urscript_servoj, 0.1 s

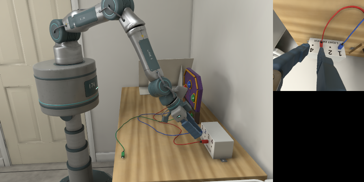R joints 21 70 83 -68 -21 46, 750 -194 104, 63 11 -77, -11 99 5, 28. Torso joints 367. Base. Camera 746 -1020 562, -28 90 -32, 96 29 -3
servoj([0.3734, 1.2248, 1.4415, -1.1798, -0.3640, 0.8000])
rq_move(175)
set_torso([0.367])
set_base([0.000, 0.000, 0.0000])

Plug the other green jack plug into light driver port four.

servoj([0.3793, 1.1761, 1.5470, -0.8864, -0.3553, 0.6474])
